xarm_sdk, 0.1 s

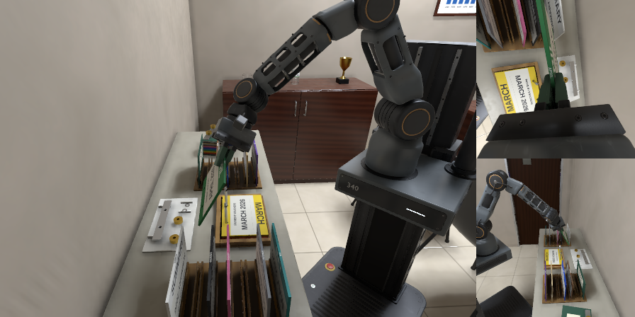R 518 -256 237, 63 7 -77, 65 -58 48, 5. Base. Camera 908 212 569, -61 -64 -46, -72 70 -1
arm.set_servo_cartesian([517.6, -256.4, 237.3, 147.9, -24.4, 62.8])
arm.set_gripper_position(44)
base.move(0.0, 0.0, 0.0)

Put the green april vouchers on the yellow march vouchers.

arm.set_servo_cartesian([478.1, -272.6, 221.1, 138.4, -21.7, 66.5])
arm.set_gripper_position(0)
